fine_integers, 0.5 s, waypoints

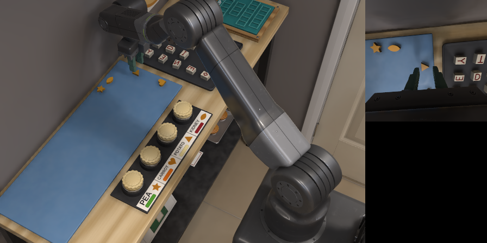R 683 -264 49, 0 0 -100, -1 -100 0, 31. Base. Camera 13 663 1226, 29 -54 -79, -88 -48 0
68338,-26413,4871,-31388,192,13,3081,0,0,0

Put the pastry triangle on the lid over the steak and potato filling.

68235,-26145,3217,-31423,569,-7,3081,-64,24,-1
